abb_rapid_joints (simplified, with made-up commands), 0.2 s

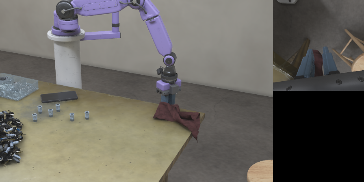R joints 1 -63 74 81 0 25 44, 329 375 726, 0 0 -100, -32 95 0, 22. Camera 1960 -192 1568, -88 23 -41, 25 97 1
MoveAbsJ [0.6,-63.2,73.9,81.2,-0.1,24.7,43.9], v10, fine, tool0;
g_MoveTo 22.4;

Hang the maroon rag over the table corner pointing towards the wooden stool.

! wait
